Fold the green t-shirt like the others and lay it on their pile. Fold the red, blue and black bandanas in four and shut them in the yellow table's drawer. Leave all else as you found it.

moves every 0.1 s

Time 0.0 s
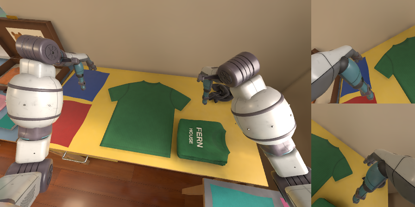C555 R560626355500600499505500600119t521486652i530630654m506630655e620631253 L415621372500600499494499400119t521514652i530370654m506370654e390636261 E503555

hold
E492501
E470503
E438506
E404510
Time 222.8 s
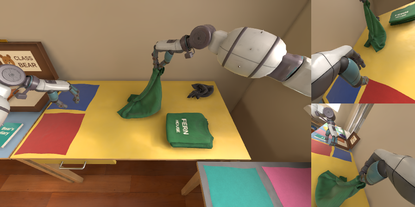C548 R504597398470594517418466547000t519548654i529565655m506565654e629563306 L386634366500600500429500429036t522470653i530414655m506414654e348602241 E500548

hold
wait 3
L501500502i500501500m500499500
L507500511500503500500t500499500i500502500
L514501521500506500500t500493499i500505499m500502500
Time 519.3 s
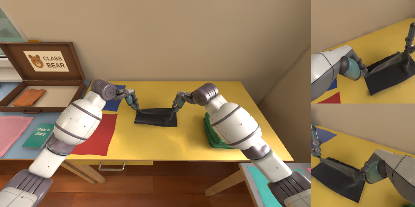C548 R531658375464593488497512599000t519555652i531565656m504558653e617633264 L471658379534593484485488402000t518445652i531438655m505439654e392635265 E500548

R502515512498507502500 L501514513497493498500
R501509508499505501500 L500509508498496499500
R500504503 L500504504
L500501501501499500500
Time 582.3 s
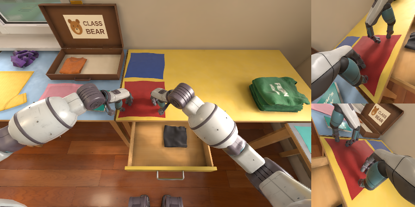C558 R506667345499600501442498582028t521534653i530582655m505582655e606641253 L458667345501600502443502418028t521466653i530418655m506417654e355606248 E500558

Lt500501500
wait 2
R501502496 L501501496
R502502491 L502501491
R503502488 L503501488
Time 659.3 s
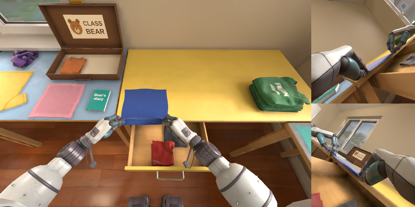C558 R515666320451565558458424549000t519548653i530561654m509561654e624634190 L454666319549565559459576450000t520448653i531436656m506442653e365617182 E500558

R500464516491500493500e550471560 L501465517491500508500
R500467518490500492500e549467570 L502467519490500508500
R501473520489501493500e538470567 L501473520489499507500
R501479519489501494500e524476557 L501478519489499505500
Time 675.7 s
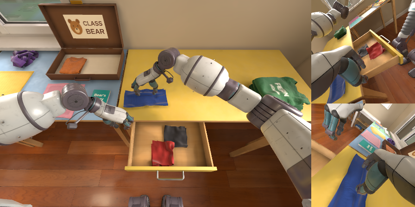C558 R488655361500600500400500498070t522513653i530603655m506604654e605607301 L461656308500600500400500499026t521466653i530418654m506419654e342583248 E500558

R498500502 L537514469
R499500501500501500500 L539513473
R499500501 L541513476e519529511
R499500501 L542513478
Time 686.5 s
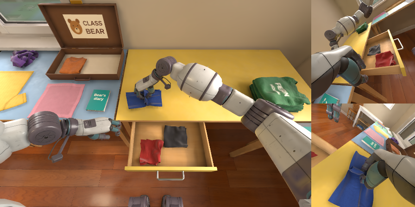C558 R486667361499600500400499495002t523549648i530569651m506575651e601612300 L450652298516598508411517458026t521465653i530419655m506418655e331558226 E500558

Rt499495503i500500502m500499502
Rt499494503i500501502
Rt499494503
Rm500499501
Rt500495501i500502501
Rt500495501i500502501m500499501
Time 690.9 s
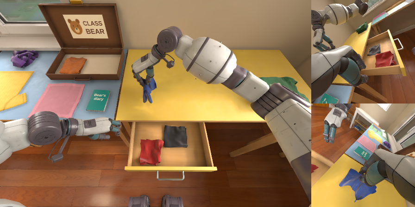C558 R487632361500600500400500499000t522546653i531564655m506560652e606599307 L450653298516598508411517458026t521465653i530419655m506418655e331559226 E500558

R500486499
R500494499
hold
hold
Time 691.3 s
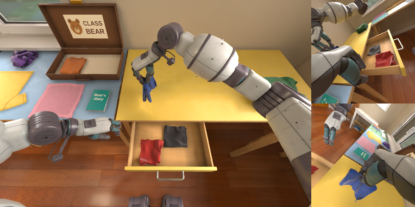C558 R487629360500600500400500499000t522546653i531564655m506560652e606598307 L450653298516598508411517458026t521465653i530419655m506418655e331559226 E500558

hold
hold
hold
hold
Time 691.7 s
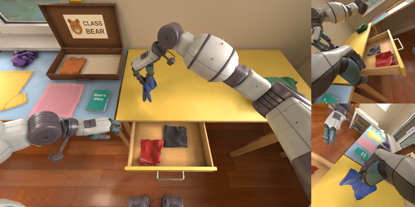C558 R487629360500600500400500499000t522546653i531564655m506560652e606598307 L450653298516598508411517458026t521465653i530419655m506418655e331559226 E500558

R500500500500501500500
hold
hold
R507499487
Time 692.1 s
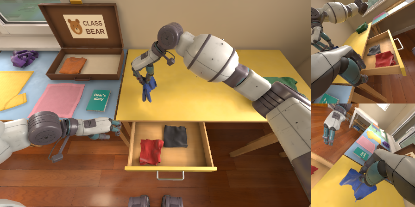C558 R487629360500600500400500500000t522546653i531564655m506560652e606598307 L450653298516598508411517458026t521465653i530419655m506418655e331559226 E500558

R513498473e522499487
R518498465
R519498465
R520500466
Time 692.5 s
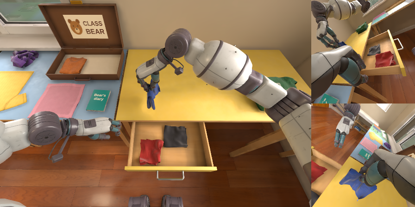C558 R494628347500600501400500500000t522546653i531564655m506560652e616598301 L450653298516598508411517458026t521465653i530419655m506418655e331559226 E500558

R520500468
R520500469
R521500469
R522500469
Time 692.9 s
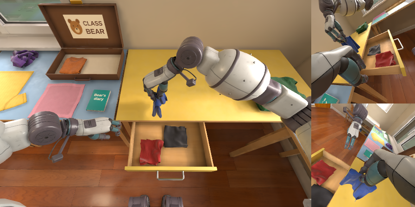C558 R502628334500600501400500500000t522546653i531564655m506560652e626598292 L450653298516598508411517458026t521465653i530419655m506418655e331559226 E500558

R524500470
R525501471
R526501472
R526502473
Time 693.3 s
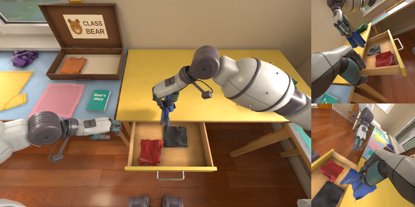C558 R513628322500600501400500500000t522546653i531564655m506560652e638596282 L450653298516598508411517458026t521465653i530419655m506418655e331559226 E500558

R527502474
R528503474
R528503474e529482469
R528504473e528480469
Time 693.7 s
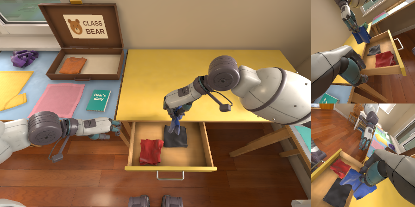C558 R524630312500600501400500500000t522546653i531564655m506560652e649590270 L450653298516598508411517458026t521465653i530419655m506418655e331559226 E500558

R527504474e526479468
R526506473
R525506473
R524511472
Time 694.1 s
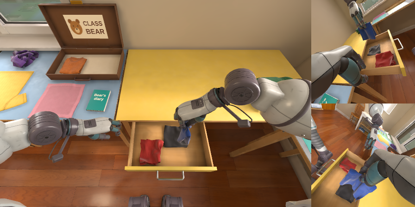C558 R534632301500600500400500500000t522546653i531564655m506560652e660582256 L450653298516598507411517458026t521465653i530419655m506418655e331559226 E500558

R523513473
R522516473
R521519475
R520523477
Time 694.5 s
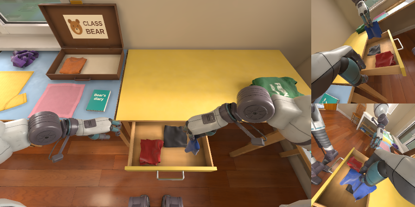C558 R543639290500600500400500500000t522546653i531564655m506560652e667573243 L450653298516598508411517458026t521465653i530419655m506418655e331559226 E500558

R519526479
R516529483
R514532486
R513534492500499498500
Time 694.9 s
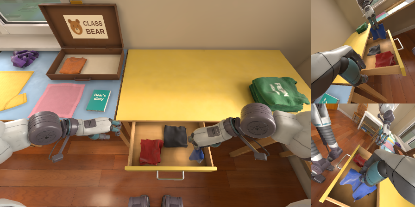C558 R550651284500600500400500500000t522546653i531564655m506560652e670567235 L450653298516598508411517458026t521465653i530419655m506418655e331559226 E500558

R512533497500499495500
R509526500500500494500
R506517500
R503508500500500498500
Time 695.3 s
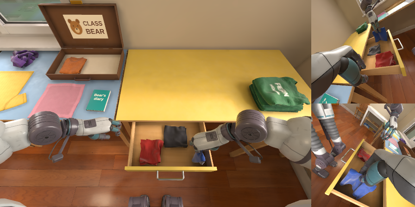C558 R553661283506600500400506500000t522546653i531564655m506560652e669571234 L450653298516598507411517458026t521465653i530419655m506418655e331559226 E500558

hold
R500500500500500499500
hold
hold
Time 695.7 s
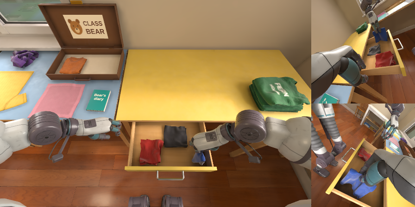C558 R554661283507600500400507499000t522546653i531564655m506560652e669571234 L450653298516598508411517458026t521465653i530419655m506418655e331559226 E500558

hold
hold
R497505500500500495500
R493509500500500490500
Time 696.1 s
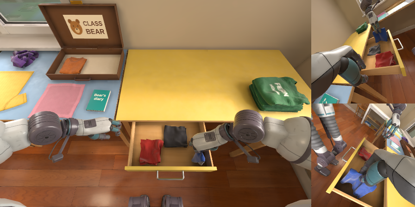C558 R553662283511599500401511499000t522546653i531564655m506560652e669573235 L450653298516598508411517458026t521465653i530419655m506418655e331559226 E500558

R489511500500500487500
R489511501500500486500e483534523
R489511501500500487500
R488510500500500489500
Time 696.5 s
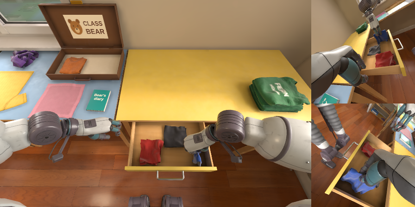C558 R550667283529596500404529499000t522546653i531564655m506560652e662586243 L450653298516599507411517458026t521465653i530419655m506418655e331559226 E500558

R487509499500501491500
R486509500500500492500
R486509500500500493500
R486510500500500493500
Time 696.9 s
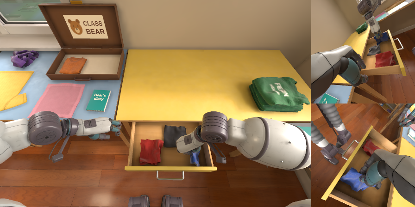C558 R545670283539592500408539499000t522546653i531564655m506560652e654598250 L450653298516599507411517458026t521465653i530419655m506418655e331559226 E500558

R486510500500500494500
R486511500501500495500
R487511500501500495500
R488511500500500496500
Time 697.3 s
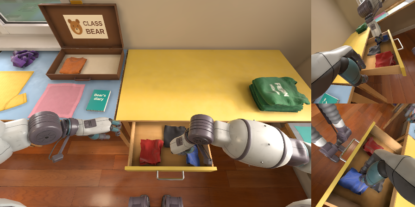C558 R540675283546589500411546500000t522546653i531564655m506560652e646607254 L450653298516599507411517458026t521465653i530419655m506418655e331559226 E500558

R489511500500500496500
R490511500500500496500
R491509499
R494506500500500498500
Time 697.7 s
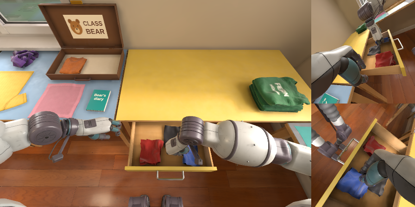C558 R536678283550587500413550500000t522546653i531564655m506560652e640613257 L450653298516598507411517458026t521465653i530419655m506418655e331559226 E500558

R497503500
hold
hold
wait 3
R496504500
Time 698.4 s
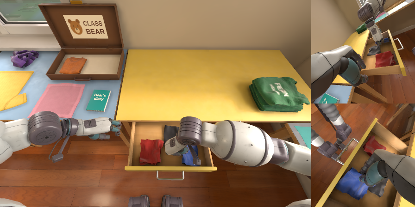C558 R536679283550586500414550500000t522546653i531564655m506560652e639614258 L450653298516598508411517458026t521465653i530419655m506418655e331559226 E500558

R493508500
R491511499500500499500
R492511500
R491511500
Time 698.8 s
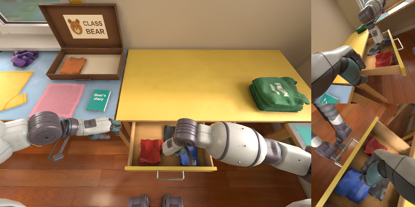C558 R533683283551586500414551500000t522546653i531564655m506560652e636617259 L450653298516598507411517458026t521465653i530419655m506418655e331559226 E500558

R492511500
R493512500500500502500
R494511500500500503500
R495508500500500504500
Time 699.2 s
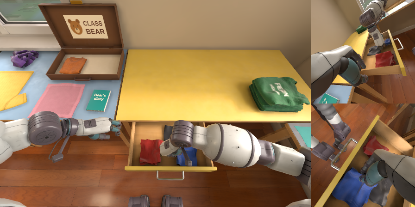C558 R530687283549587500413549500000t522546653i531564655m506560652e634620258 L450653298516598508411517458026t521465653i530419655m506418655e331559226 E500558

R497506500
hold
hold
hold
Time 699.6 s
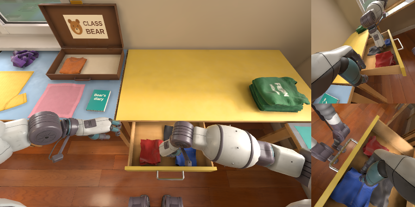C558 R529689283548588500412548500000t522546653i531564655m506560652e634620257 L450653298516598508411517458026t521465653i530419655m506418655e331559226 E500558

R499500500500500503500i497476489
R498500500500500505500t502523491i498486494m500500499
R498500500501500505500t500503497i499505499m499513501
R498499500501500505500t499488500i499516500m500517501
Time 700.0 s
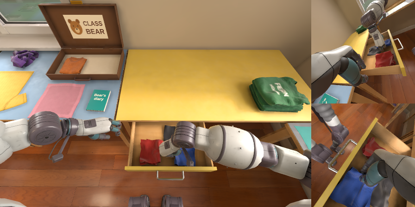C558 R528689283543590500410543500000t522548652i531567655m506567653e635619256 L450653298516598508411517458026t521465653i530419655m506418655e331559226 E500558

R498500500500500505500t499484501i499519499m500517501
R498500500500500505500t500485502m500513502
R498500500500500505500t500494501i500506500
R497500500500500505500t500499500i500501500m500503501
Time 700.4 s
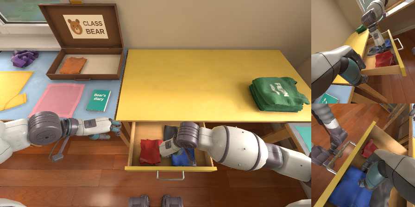C558 R527689283536593500407536500031t521532653i530584655m506583655e638617254 L450653298516598508411517458026t521465653i530419655m506418655e331559226 E500558

R498500500500500505500i500499500
R498500500500500505500
R498500500500500505500
R497500500500500505500
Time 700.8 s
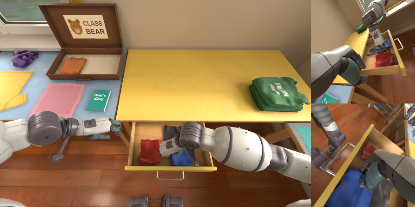C558 R525689283530595500405530500030t521533653i530583654m506583655e640616252 L450653298516598508411517458026t521465653i530419655m506418655e331559226 E500558

R498500500500500505500
R498500500500500505500
hold
hold
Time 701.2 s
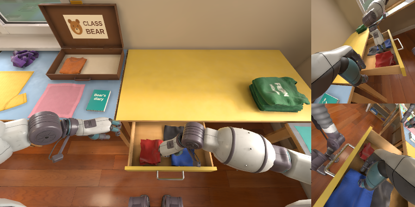C558 R524689283525597500403525500030t521533653i530583654m506583655e642615250 L450653298516598508411517458026t521465653i530419655m506418655e331559226 E500558

hold
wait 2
R499485500500500503500
R499469500500500506500
R502460501500501507500
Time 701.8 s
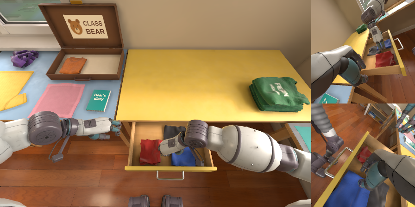C558 R524681283520598500402520500030t521533653i530583654m506583655e644612250 L450653298516598508411517458026t521465653i530419655m506418655e331559226 E500558

R507462501500503507500
R511464503500504506500
R515465504500504506500
R519466505500504507500
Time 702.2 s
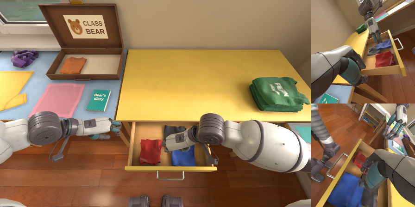C558 R528667284511599500401511505030t521533653i530583654m506583655e652603248 L450653298516598508411517458026t521465653i530419655m506418655e331559226 E500558

R523469506500505508500e530456486
R528473508501508508500
R531477509502511507500
R534480510502513507500
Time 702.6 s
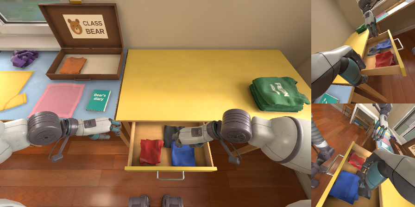C558 R539656287501600501401500517030t521533653i530583654m506583655e664584240 L450653298516598508411517458026t521465653i530419655m506418655e331558226 E500558

R535483510501512507500
R536486511501511506500
R536488511502511506500
R536491511502510506500
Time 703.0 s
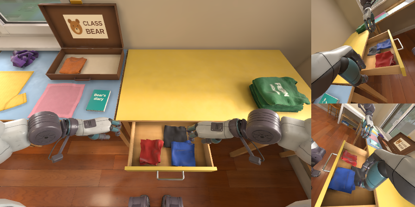C558 R552650292492600504406491533030t521533653i530583654m506583655e672562229 L450653298516598508411517458026t521465653i530419655m506418655e331558226 E500558

R537492512502509505500
R537495512501509505500
R536497511501509505500
R529499509501507504500
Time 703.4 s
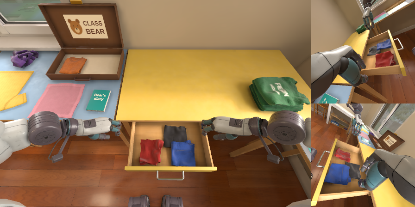C558 R567648297486599507412484544030t521533653i530583654m506583655e675544223 L450653298516598508411517458026t521465653i530419655m506418655e331559226 E500558

R520500506501504502500
R510500503
hold
hold
hold
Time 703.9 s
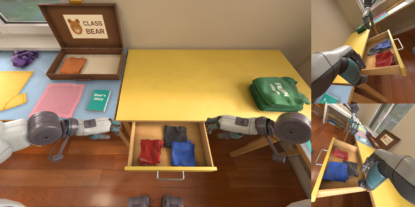C558 R570648298485599508413483546030t521533653i530583654m506583655e675539221 L450653298516598508411517458026t521465653i530419655m506418655e331559226 E500558

hold
L501501484502498497500t500497500i500502500m500502500
L501502470503496495500t500494500i500505500m500505500
L502501468503496495500t500494500i500505500m500505500
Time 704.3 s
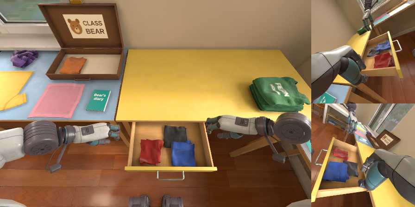C558 R570648298485599508413483546030t521533653i530583654m506583655e675539221 L450653290519598511413522455019t522461654i530422655m506422655e330554223 E500558

L503501478502498496500t500494500i500505500m500506500
L503501485501498496500t500495500i500505500m500506500
R500501501500501500500 L502502487501498497500t500495500i500506500m500506500
L502502486502498497500t500495500i500506500m500506500
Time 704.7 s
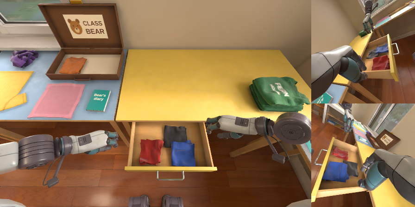C558 R570648298485599508413483546030t521533653i530583654m506583655e675539221 L452653284524596514416527453006t522455654i530429655m506429655e330550221 E500558

L503501486t500495500i500506500m500506500
L503501487501499498500t500495500i500506500m500506500
L503501489501498498500t500497499i500503499m500502499
L502502489501498497500t501487496i499509497m500505498
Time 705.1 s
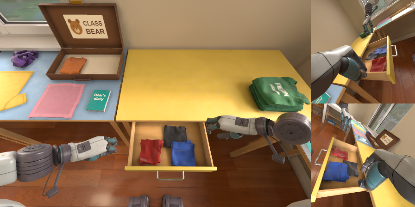C558 R570648298485599508413483546030t521533653i530583654m506583655e675539221 L453654279526595516418531452000t522450653i530434655m506435654e330548220 E500558

L502502489501499497500t502476490i499516493m500508496
L502502489501499498500t502478492i499515494
L503501489501499498500t502487496i499510496m500502499
L504501489502498497500t501496498i499505498m501499500
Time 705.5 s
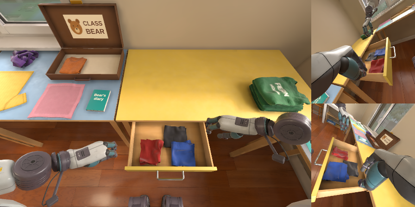C558 R570648298485599508413483546030t521533653i530583654m506583655e675539221 L454654275529594518420534451000t521447653i530435655m505438653e330547220 E500558

L505502487503498496500t500501499i500501499m500498501
L506504484503498495500i500502500m500499501
L507504482503498495500
L508505481504497494500
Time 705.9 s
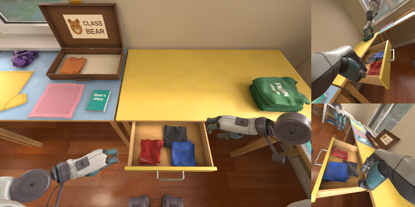C558 R570648298485599508413483546030t521533653i530583654m506583655e675539221 L457656269534591523424541450000t521450652i530435655m506437654e330549218 E500558

L512507476505497492500i500502499
L516512471507496490500e504531482
L521516469507496490500t501497500
L523519470508495489500
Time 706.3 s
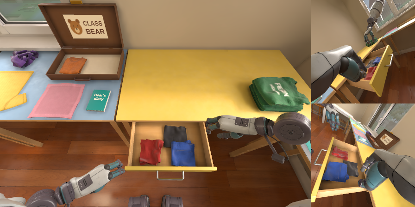C558 R570648298485599508413483546030t521533653i530583654m506583655e675539221 L464661258544583533433555451000t521450653i530435655m506437654e331560212 E500558

L526521476508495489500
L527523483509495489500
L528526489508496490500
L527529492507496491500
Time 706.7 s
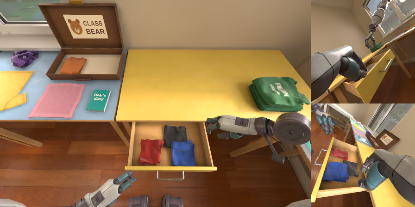C558 R570648298485599508413483546030t521533653i530583654m506583655e675539221 L476670252553571546445570454000t521449653i530435655m506437654e338582201 E500558

L526531496505497493500
L525533497505497494500
L524533501504497495500
L522531504503498496500
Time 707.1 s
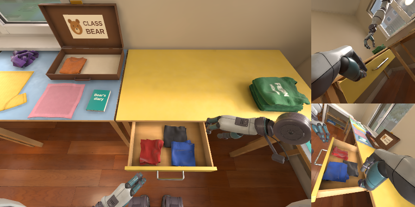C558 R570648298485599508413483546030t521533653i530583654m506583655e675539221 L486682251557563553454578457000t521449653i530435655m506437654e349602195 E500558

L517524508502499498500
L511516509
L505507506
hold
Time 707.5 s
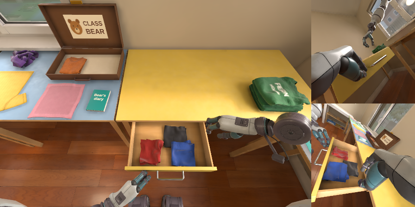C558 R570648298485599508413483546030t521533653i530583654m506583655e675539221 L490688254557561554455579458000t521449653i530435655m506437654e355611195 E500558

hold
hold
L500500509
L500500517
L499500524
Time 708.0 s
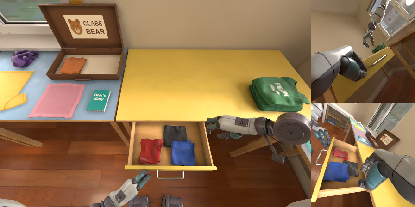C558 R570648298485599508413483546030t521533653i530583654m506583655e675539222 L490688256557562554455579458000t521449653i530435655m506439653e355611196 E500558

L499501528
L499501529e502505507
L499501528i500503499
L499500527
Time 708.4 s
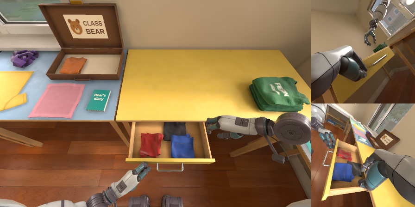C558 R570648298485599508413483546030t521533653i530583654m506583655e675539221 L490688265557561554455579458000t521449653i530435655m506439653e355612199 E500558

L499500528
L499500528t500497499
L499500528
L499500528
